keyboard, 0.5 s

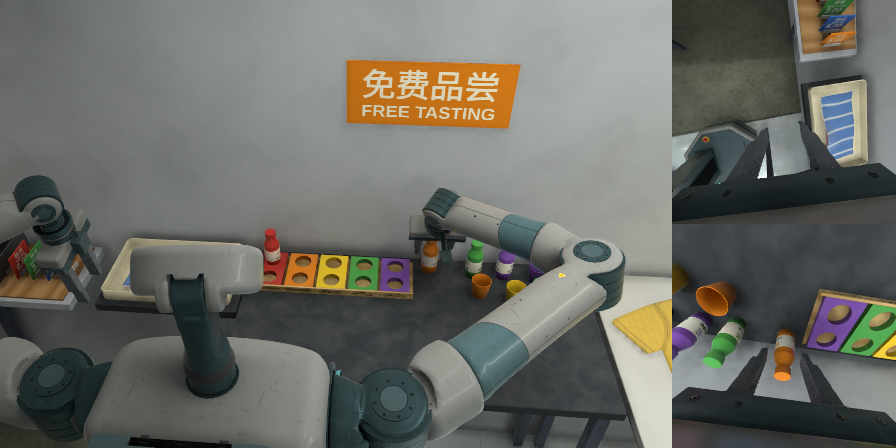R 227 992 1114, 4 87 49, -100 0 9, 60. L -536 887 896, 2 98 18, 10 -18 98, 59. Base. Camera 1076, -1 63 77, 100 1 0

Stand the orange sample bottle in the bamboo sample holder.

R> f4 w2
